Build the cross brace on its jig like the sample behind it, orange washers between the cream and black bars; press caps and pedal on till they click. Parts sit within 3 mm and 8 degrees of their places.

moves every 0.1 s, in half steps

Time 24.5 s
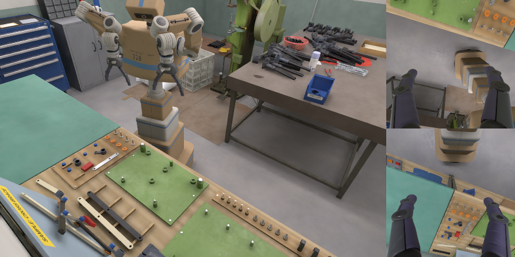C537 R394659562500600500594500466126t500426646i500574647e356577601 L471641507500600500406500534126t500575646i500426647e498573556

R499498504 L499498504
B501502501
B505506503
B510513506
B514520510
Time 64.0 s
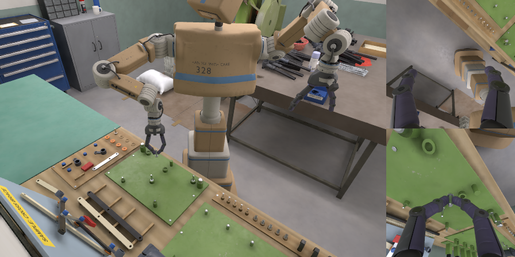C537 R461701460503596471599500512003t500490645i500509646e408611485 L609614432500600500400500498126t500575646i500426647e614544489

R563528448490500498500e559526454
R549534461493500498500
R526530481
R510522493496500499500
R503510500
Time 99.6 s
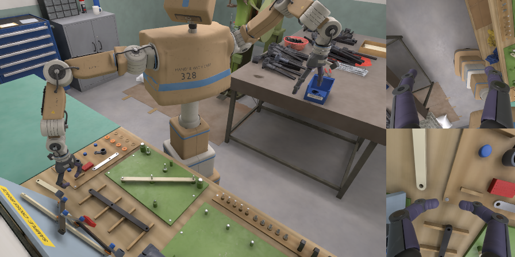C537 R365716426501600501541499591033t500473632i500522631e374599459 L620614472500600500413500450126t500575646i500426647e598545525

R404510468499512502500i500502500
R420508474499510502500
R445504482499508502500i500501500
R464502489
R482500497498502501500
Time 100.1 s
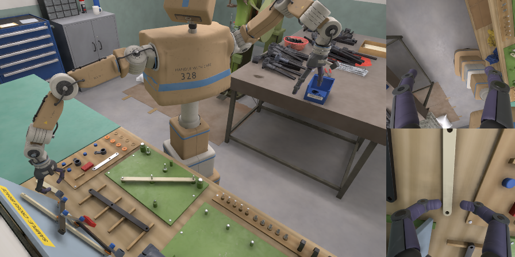C537 R349718420500600501547499588031t500476630i500524631e380607450 L620614472500600500413500450126t500575646i500426647e598545525

hold
hold
hold
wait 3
R501494504
hold
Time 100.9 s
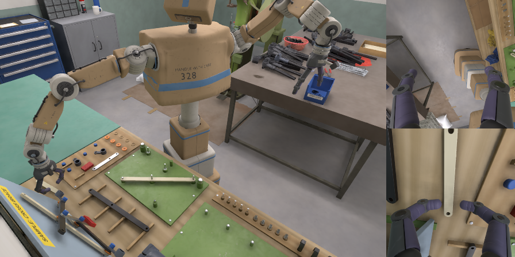C537 R349718420500600500547500588031t500476630i500524631e380608450 L620614472500600500413500450126t500575646i500426647e598545525

hold
R500506500
R499516498498500501500
R501522498
R500522500
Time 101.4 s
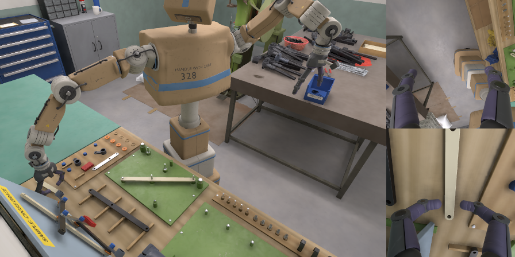C537 R348722419500600500547500588031t500476630i500524631e382611449 L620614472500600500413500450126t500575646i500426647e598545525

R502518501
R503510503
R501502504
hold
hold
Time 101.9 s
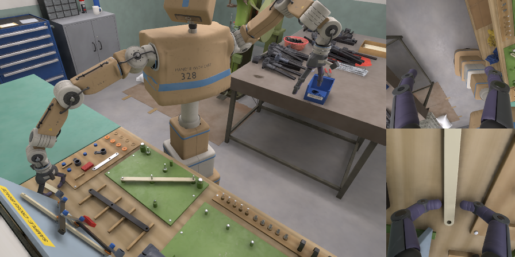C537 R348725419500600499547500588031t500476630i500524630e383615449 L620614472500600500413500450126t500575646i500426647e598545525

Rt500505500i500495500
hold
Ri500495500
Rt500502500i500495500
Rt500502500i500495500
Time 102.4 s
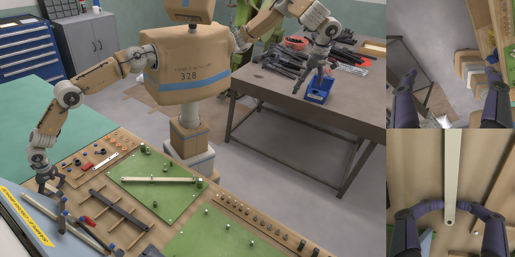C537 R348725419500600499547501588019t500481630i500517631e383615449 L620614472500600500413500450126t500575646i500426647e598545525

Rt500503500i500495500
Rt500499500i500499500
Rt500508495i500486492
Rt500517488i500474481
Rt500523483i500468472
R501494502t500522484
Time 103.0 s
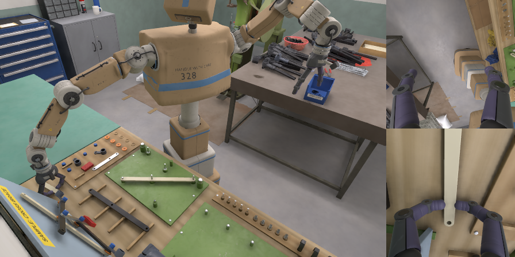C537 R348725419500600499547501588015t500483629i500514630e383615449 L620614472500600500413500450126t500575646i500426647e598545525

R502486501t500524484i500466472
R505474503
R524464510500502500500i500466471
R547458520500506500500
R573464530500508500500
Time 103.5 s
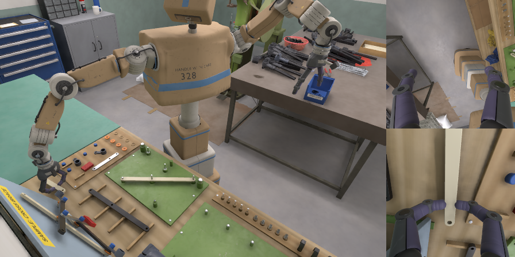C537 R353719421500600499549501587014t500484630i500515631e379605452 L620614472500600500413500450126t500575646i500426647e598545525

R593470535502508499500e473454539
R603478536502508499500e483466528
R606486537502508499500e490480517
R603490536502508499500e494490510
R603490536502510499500
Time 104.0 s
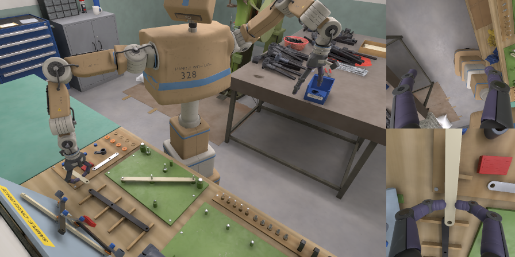C537 R379714430499600500555501583014t500484630i500515631e374597460 L620614472500600500413500450126t500575646i500426647e599544525

R604488538500510500500
R604488540500510500500
R604490538501510498500
R603490536501510498500i500465469
R604490538502508499500
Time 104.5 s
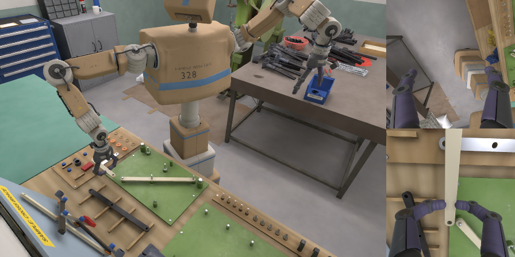C537 R407712439499600500563501578014t500484630i500515631e376599455 L620614472500600500413500450126t500575646i500426647e599544525

R602490538502508499500
R606490537500510500500
R604490538500510500500
R604488538502510499500
R604488538502510499500
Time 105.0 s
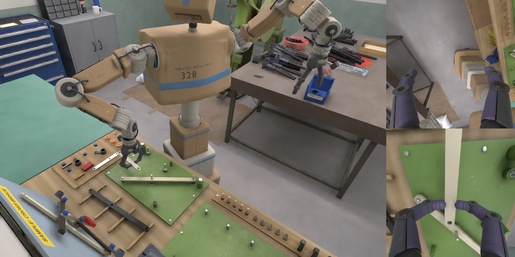C537 R435710449499600500569501572014t500484630i500515631e391610439 L620614472500600500413500450126t500575646i500426647e599544525

R602490538501510502500
R597490535501510502500e639538433
R588490532500510500500e638516443
R574492527500508500500e624498460
R549494520501506502500e587492476
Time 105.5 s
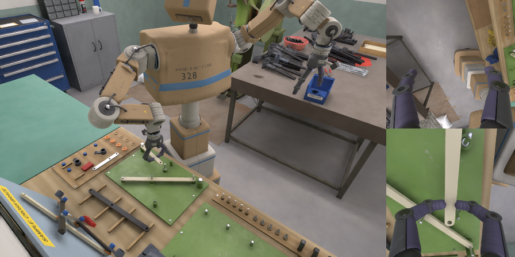C537 R460708457499600500575501567014t500484630i500515631e425618423 L620614472500600500413500450126t500575646i500426647e598544525

R528494513e553492488
R512496507502502499500e522494496
hold
hold
hold
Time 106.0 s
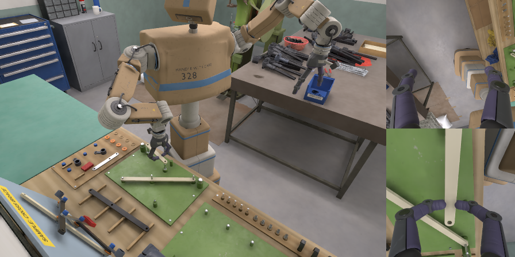C537 R463708458498600501576500565014t500484630i500515631e432617422 L620614472500600500413500450126t500575646i500426647e598545525

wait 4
R499498502
hold
R501498502
hold
R499500502
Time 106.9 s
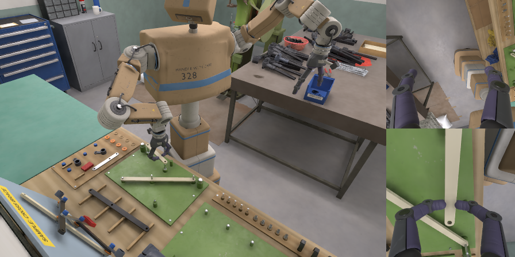C537 R464708458499600501576500565014t500484630i500515631e432617422 L620614472500600500413500450126t500575646i500426647e598545525

R499508502499500498500
R499510502
R498508501
R498506501
hold
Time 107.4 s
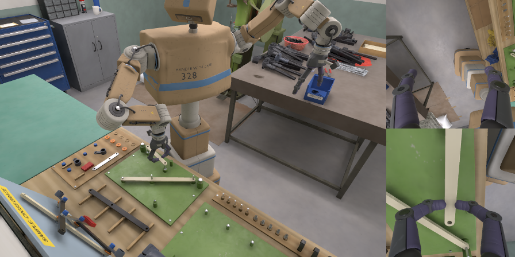C537 R463711458499600501576500565014t500484630i500515631e430619423 L620614472500600500413500450126t500575646i500426647e598545525

R501500502
R501502502
R499504502
R499506502
R499510502
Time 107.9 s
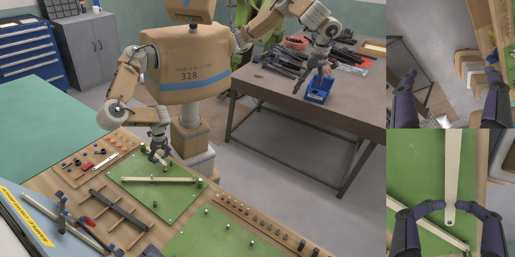C537 R463712458499600501576500565014t500484630i500515631e429620423 L620614472500600500413500450126t500575646i500426647e598545525

R501512504
R501512502
R501508502
R499506502
R501504502
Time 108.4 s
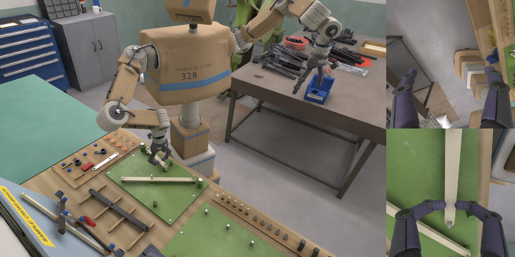C537 R463716458499600501576500565014t500484630i500515631e429622424 L620614472500600500413500450126t500575646i500426647e598545525

R501506502
R501510502
R499512502
R499510502
hold
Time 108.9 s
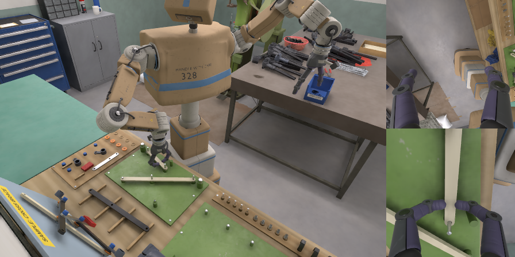C537 R463719458499600501576500565014t500484630i500515631e428624425 L620614472500600500413500450126t500575646i500426647e598545525

R500500500
hold
hold
R501498502
hold
hold
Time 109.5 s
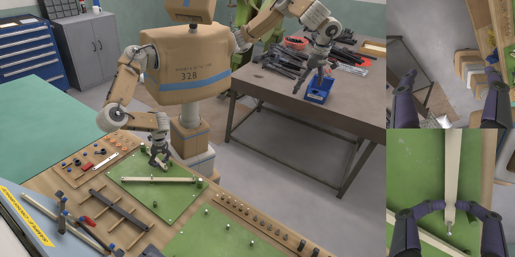C537 R463719458499600501576500565014t500484630i500515631e428624425 L620614472500600500413500450126t500575646i500426647e598545525

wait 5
Rt500522484i500467472
Rt500511493i500481489
Rt500499500i500499500
Rt500498500i500502500
Rt500496500i500504500
R499498502t500493500i500508500
hold
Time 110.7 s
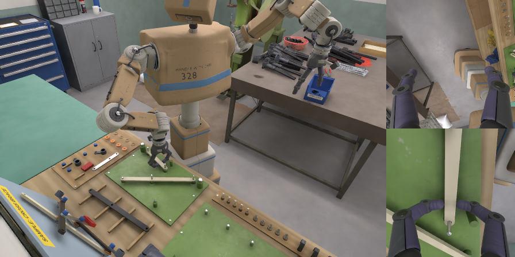C537 R463719458499600501576500565023t500479630i500519631e428624425 L620614472500600500413500450126t500575646i500426647e598545525

Rt500498500i500504500
hold
R501492502i500499499
R500484500t500501500
R500466500
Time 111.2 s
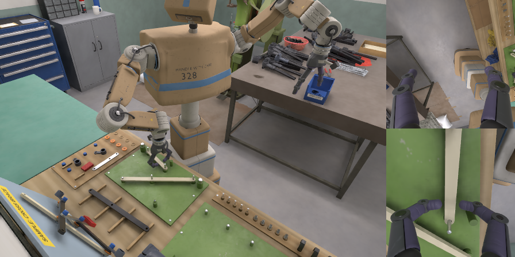C537 R463717458499600501576500565029t500477630i500522631e428624425 L620614472500600500413500450126t500575646i500426647e598545525

R501446502
R499434502
R499430502e526442480
R499444502e528440482
R501462502
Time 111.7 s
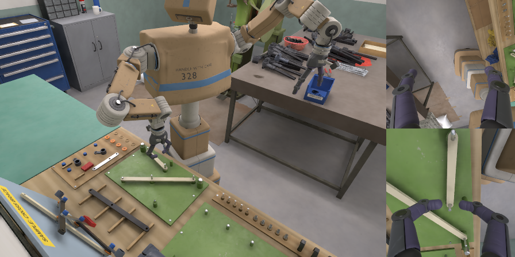C537 R463702458500600501576500565028t500477630i500522630e432612420 L620614472500600500413500450126t500575646i500426647e598545525

R501478502
R499490502
hold
hold
hold
B500502496
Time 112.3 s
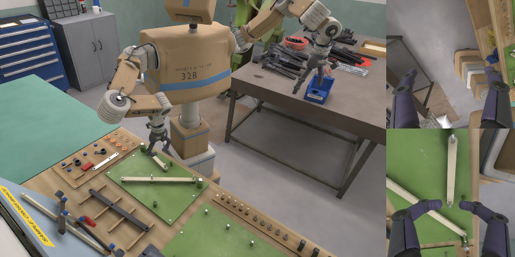C537 R463700458499600501576500565028t500477630i500522630e433609420 L620614472500600500413500450126t500575646i500426647e598544525

B500507485
B500514469
B500521455
B500527443
B500531434
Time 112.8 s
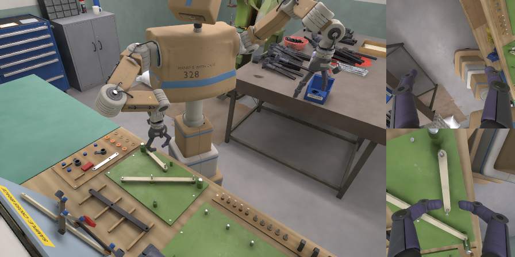C537 R462700467500600501583500555028t500477630i500522630e428609433 L619614461500600500408500462126t500575646i500426647e604545517

B500534428
B501534428
B501534429
B500531436
B500527443
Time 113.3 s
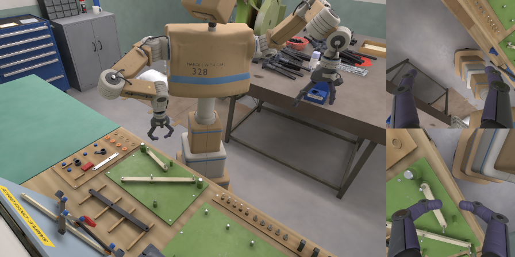C537 R463700486500600501595500532028t500477630i500522630e420609462 L614614439500600500401500487126t500575646i500426647e613545497

B500521455
B500514469
B500507485
hold
hold
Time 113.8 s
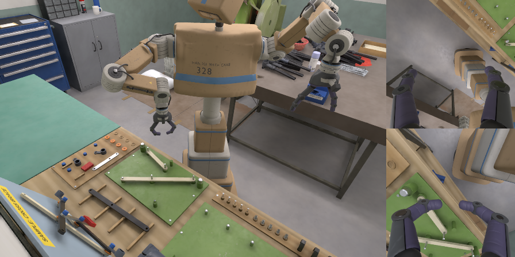C537 R464700493500600501598500522028t500477630i500522630e420609473 L610614432500600500400500497126t500575646i500426647e615545489

hold
hold
hold
R493500501500494500500t500495500i500506500
R479504501500486500500
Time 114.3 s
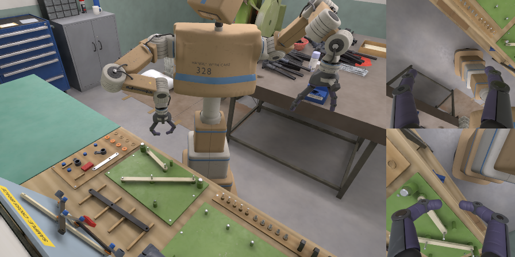C537 R464700493500600502597500524030t500476630i500523630e419609474 L610614432500600500400500497126t500575646i500426647e615544489

R459510497500474500500t500496500
R441514495500460500500
R420520493497446500500t500499500
R405524493497436500500
R400526493500432500500
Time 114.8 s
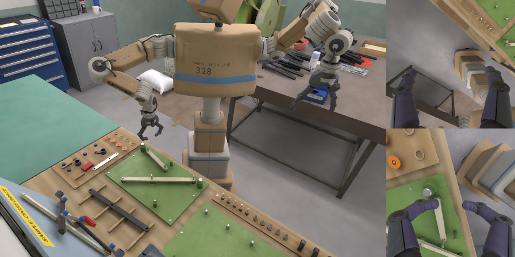C537 R446705491500600501580500560039t500472630i500528630e399609493 L610614432500600500400500497126t500575646i500426647e615544489

R400526490500432500500
R401524489497430500500
R404524489497432500500
R414520493497438500500
R432516495497450500500
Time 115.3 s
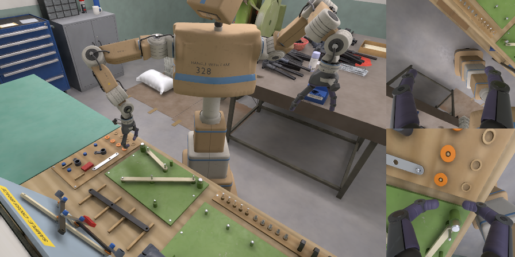C537 R420712488500600500532500595039t500472630i500528630e389605514 L609614432500600500400500497126t500575646i500426647e615545489

R453510497499466501500
R473504498499478501500
R489500500
hold
hold
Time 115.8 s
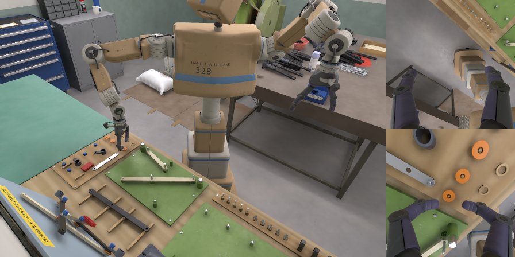C537 R412714487500600499515501599039t500472630i500528630e388605517 L609614432500600500400500497126t500575646i500426647e615545489

hold
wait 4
R501506501500498500500
R500516500
R497522500
R499520501501500501500
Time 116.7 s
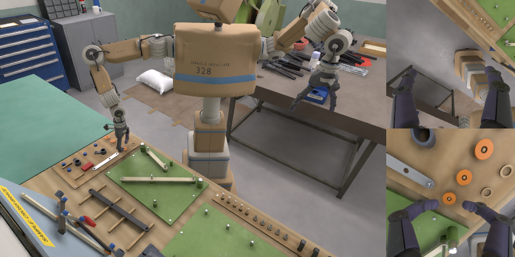C537 R412718487500600500514500599039t500472630i500528630e389606515 L609614432500600500400500497126t500575646i500426647e615545489

R501516501
R501508501500500500500
R501502501
hold
hold
Rt500506500i500495500
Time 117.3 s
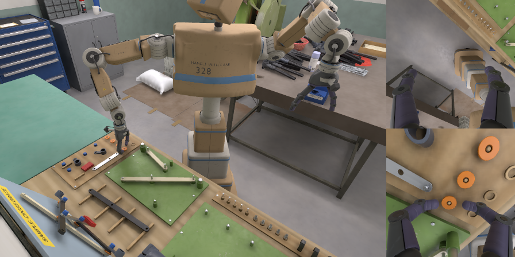C537 R412721487500600500514500599039t500472630i500528630e389607513 L609614432500600500400500497126t500575646i500426647e615545489

hold
Ri500495500
Rt500502500i500495500
Ri500495500
Rt500502500i500495500
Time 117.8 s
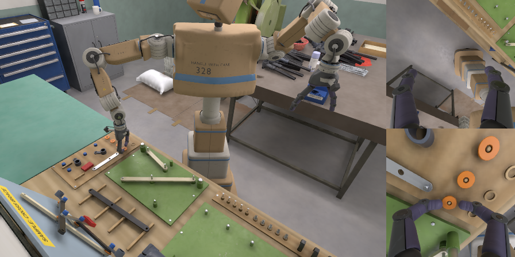C537 R412721487500600500514500599026t500478630i500520630e389607514 L609614432500600500400500497126t500575646i500426647e615545489

Rt500503500i500495500
Rt500503500i500495500
Rt500504500i500495500
Rt500500499i500498499
Rt500502498i500494497
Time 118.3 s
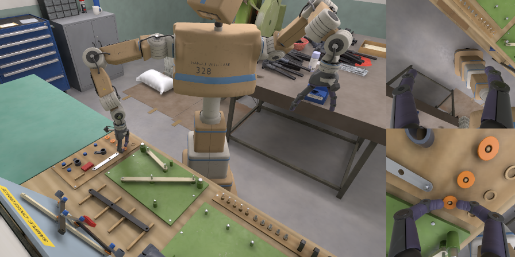C537 R412720487500600500514500599021t500480631i500517631e389607514 L609614432500600500400500497126t500575646i500426647e615545489

Rt500504497i500492495
R503492503i500493496
R503484503t500506497i500492496
R509468497
R521452491500498497500
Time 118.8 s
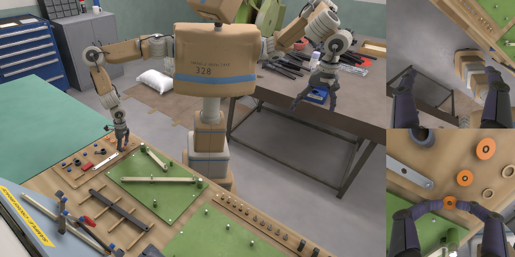C537 R412717486500600500514500599020t500480630i500516630e389606515 L609614432500600500400500497126t500575646i500426647e615545489

R543448479499496496500e503484483
R568454464500494494500
R584462452500492494500
R589474449499492493500
R594482448500492492500
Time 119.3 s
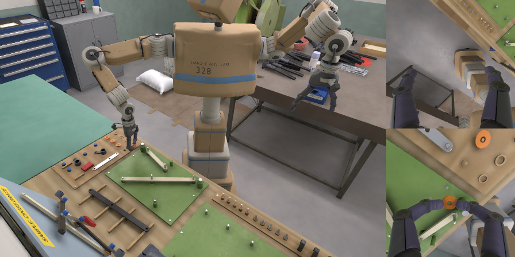C537 R430707476505600499508500600020t500480630i500516630e393604504 L610614432500600500400500497126t500575646i500426647e615544489

R595488449500494492500
R593492450499494490500
R595494449499492490500e556506425
R595496449500492492500
R592496449499492493500
